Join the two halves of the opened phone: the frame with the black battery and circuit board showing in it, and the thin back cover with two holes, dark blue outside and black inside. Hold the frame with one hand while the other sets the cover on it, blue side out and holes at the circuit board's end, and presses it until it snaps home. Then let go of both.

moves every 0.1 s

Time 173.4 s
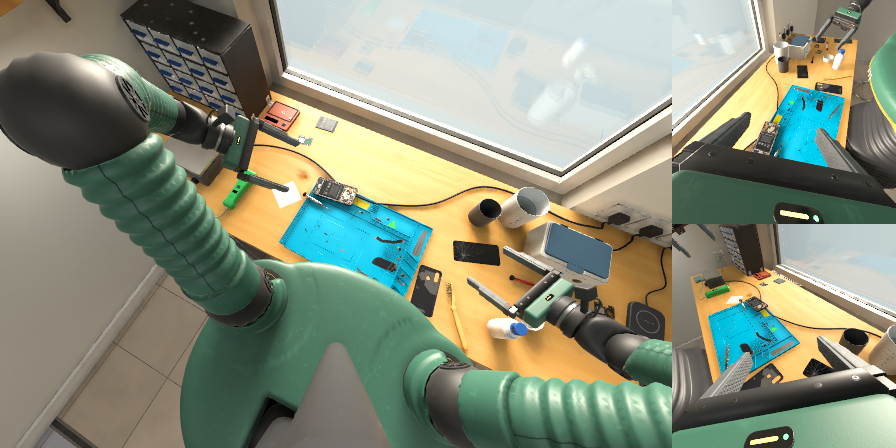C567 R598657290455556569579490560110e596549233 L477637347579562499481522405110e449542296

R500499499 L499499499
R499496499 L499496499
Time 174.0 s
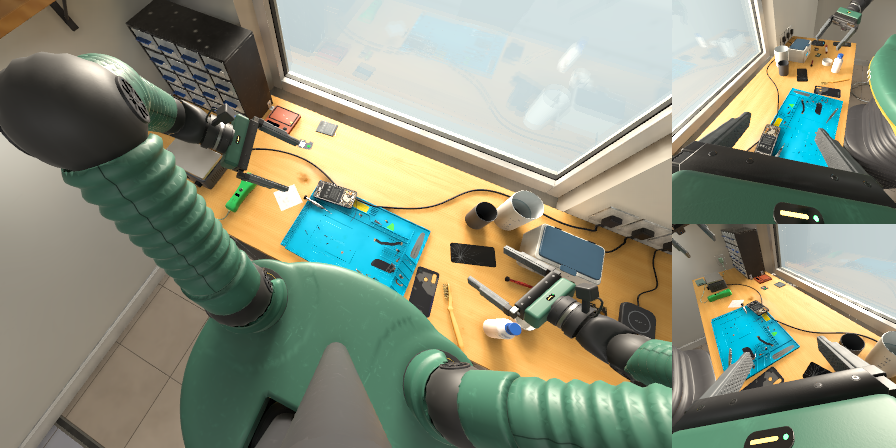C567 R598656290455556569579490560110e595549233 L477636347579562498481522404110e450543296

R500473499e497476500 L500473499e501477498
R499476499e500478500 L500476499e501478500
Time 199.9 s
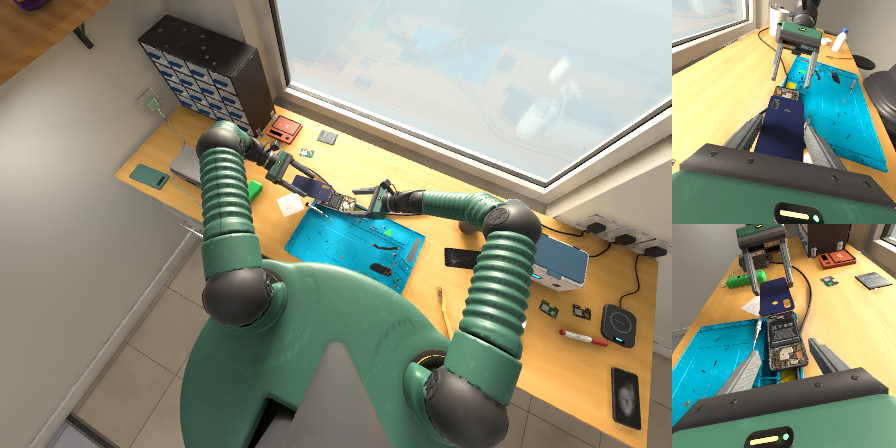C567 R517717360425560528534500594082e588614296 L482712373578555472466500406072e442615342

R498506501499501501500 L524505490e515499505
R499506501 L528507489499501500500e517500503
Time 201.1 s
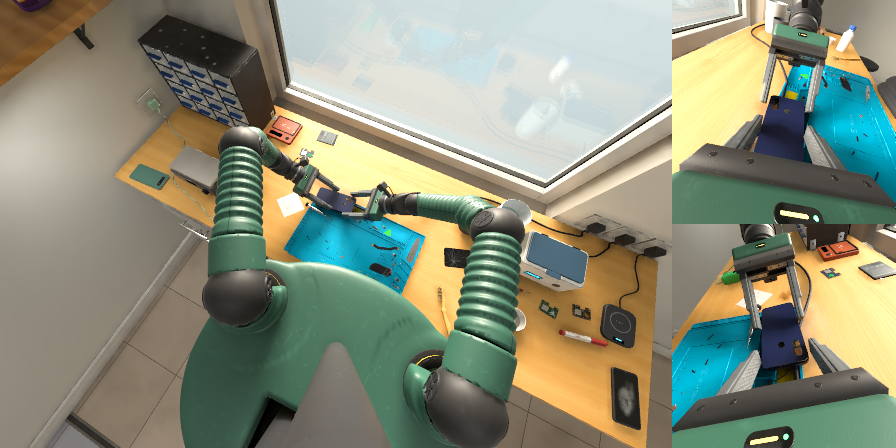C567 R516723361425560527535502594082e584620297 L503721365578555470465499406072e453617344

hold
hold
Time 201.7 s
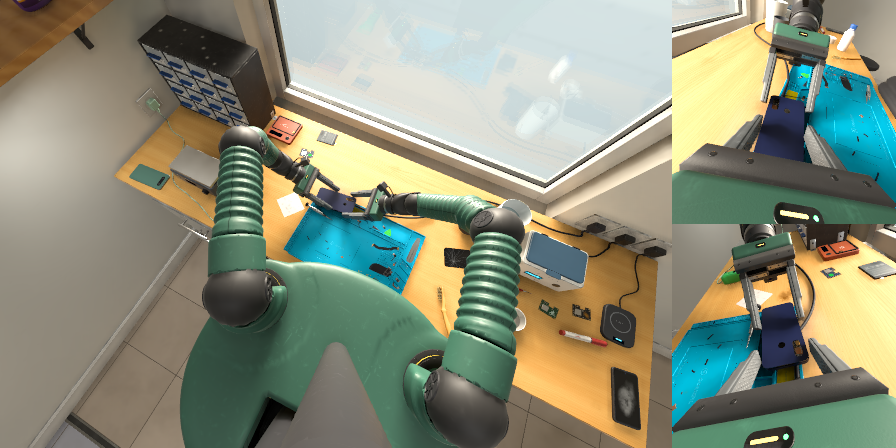C567 R516723361425560527535502594075e584620297 L503721365578555470465499406072e453617344

R500498499
hold
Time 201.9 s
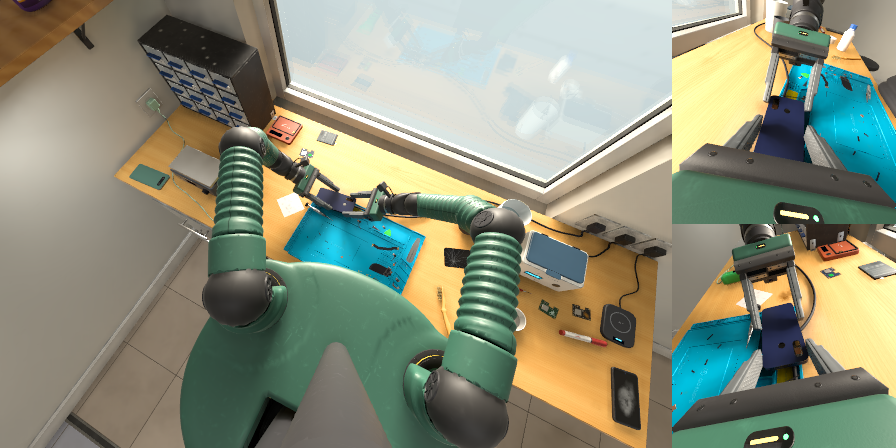C567 R516723361425560527535502594073e584620297 L503721365578555470465499406072e453617344

hold
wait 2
L501499498500500501510
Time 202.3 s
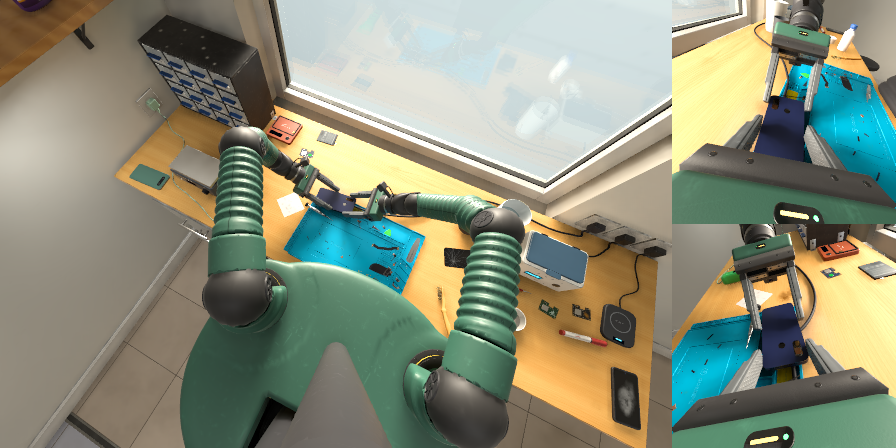C567 R516723361425560527535502594073e584620297 L503721365578555470465499406072e453617344

L501499498500500501507
L501498499500500500500
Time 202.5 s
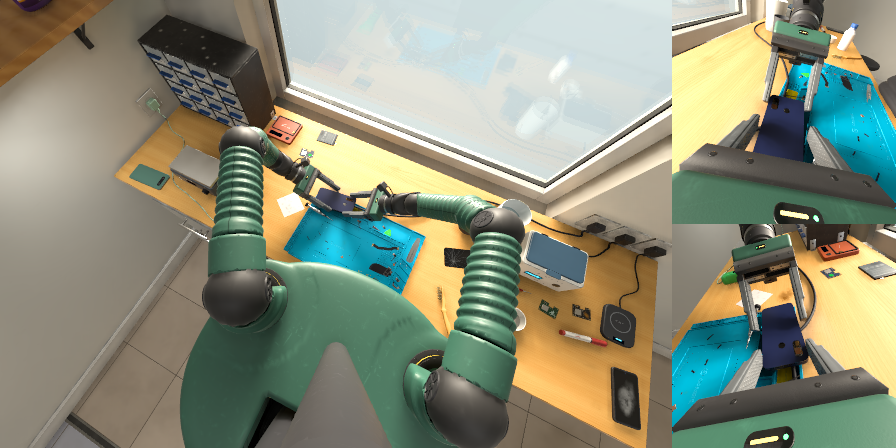C567 R516723361425560527535502594073e584620297 L503722365578556470465498406079e453617344

hold
hold
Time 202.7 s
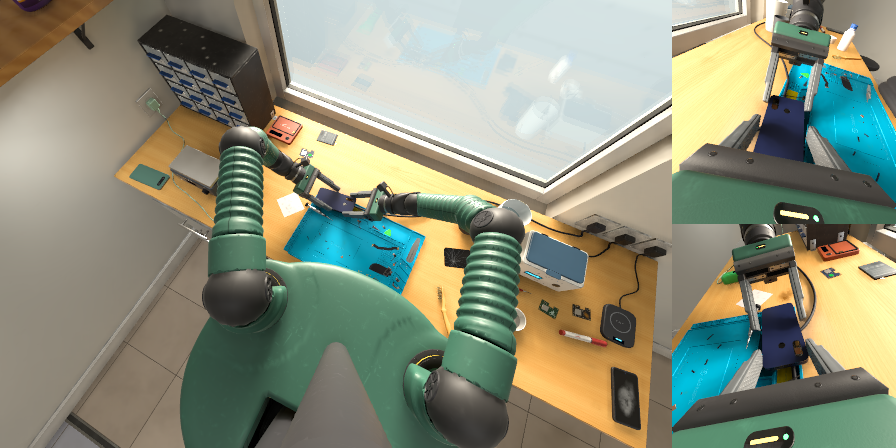C567 R516723361425560527535502594073e584620297 L503722365578555470465498406079e453617344

L504497497
L508494496
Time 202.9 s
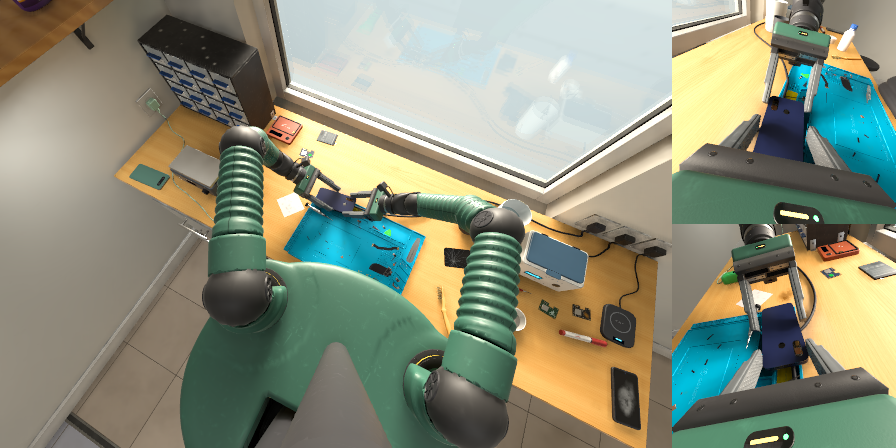C567 R516723361425560527535502594073e584620297 L504721365578555470465498406079e454616344

L508494496
hold
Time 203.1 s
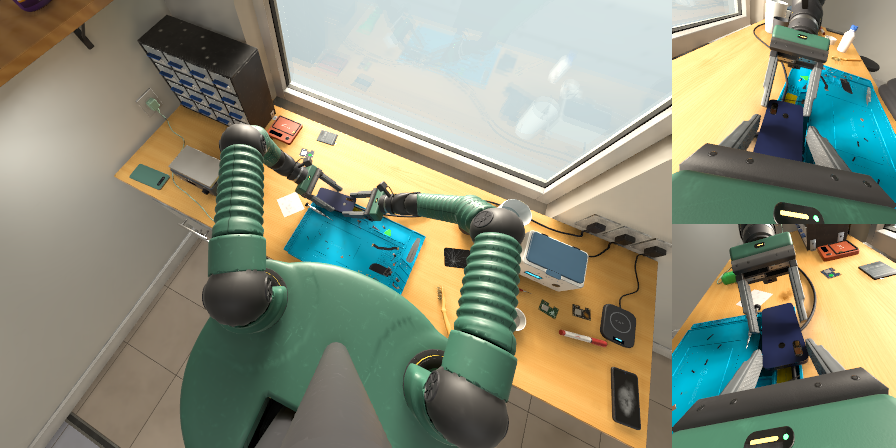C567 R516723361425560527535502594073e584620297 L505720364578556470465498406079e454615344

hold
hold
L500498499500500500460
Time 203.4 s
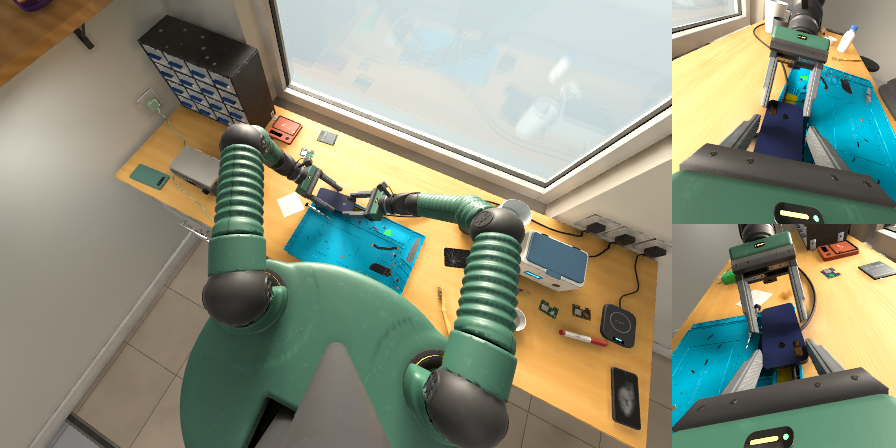C567 R516723361425560527535502594073e584620297 L506720364578555470465498406079e454615344

L500498499500500500460
L500498499500500500463
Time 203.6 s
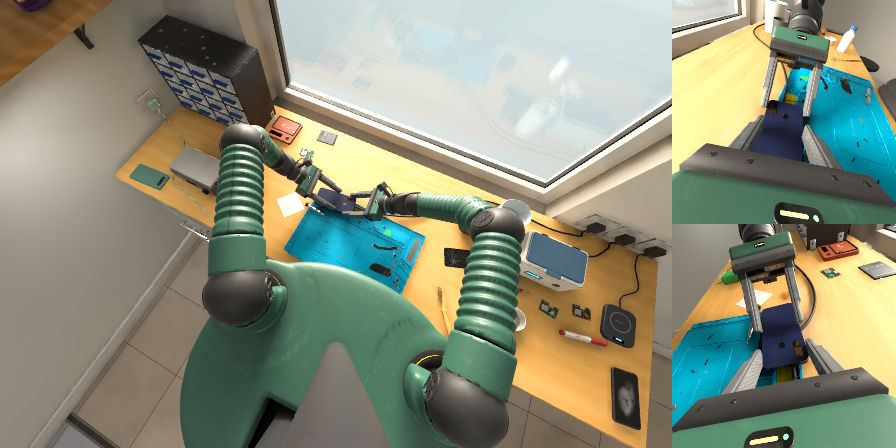C567 R516723361425560527535502594073e584620297 L506720364578555470465498406058e454615344

hold
hold
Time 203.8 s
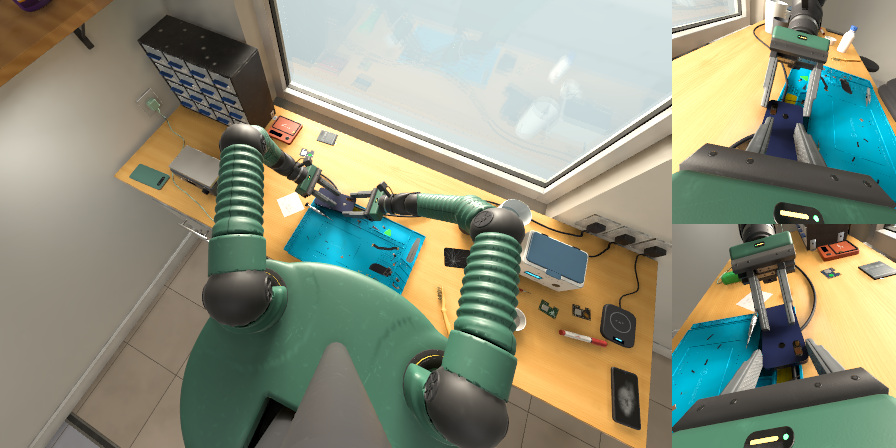C567 R516723361425560527535502594073e584620297 L505720364578555470465498406035e454615344

hold
hold
L501500499
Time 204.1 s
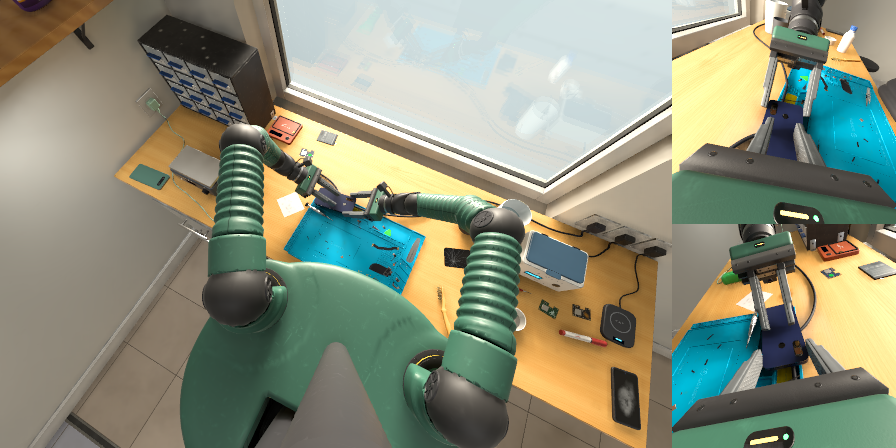C567 R516723361425560527535502594073e584620297 L505720364578555470465498406035e454615344

L501503499
L501505499
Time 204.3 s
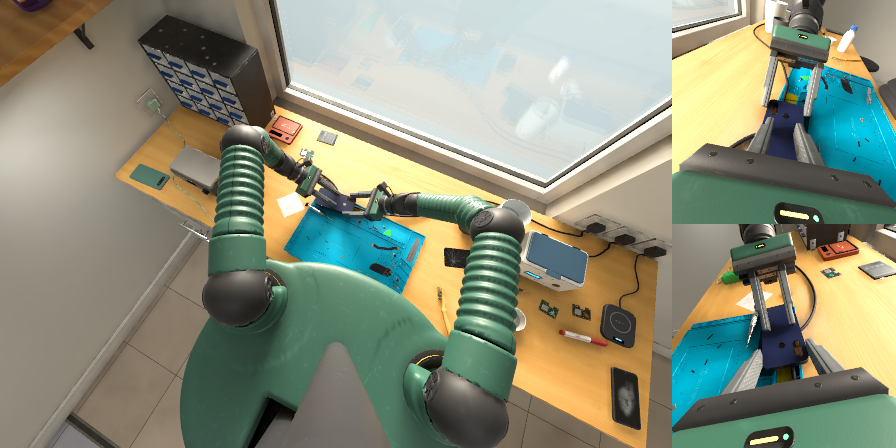C567 R516723361425560527535502594073e584620297 L506721365578555470465498406035e454616344

L500506498
L500508498
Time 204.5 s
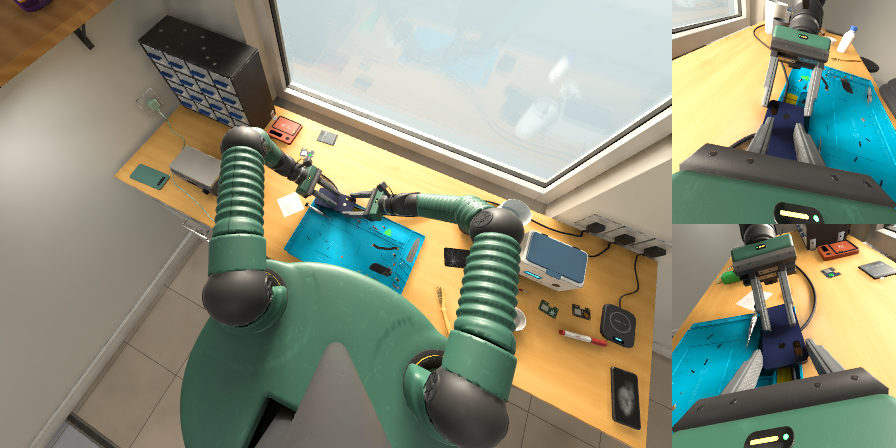C567 R516723361425560527535502594073e584621298 L506721365578554470465499406035e454617344

L500510498
L500511498
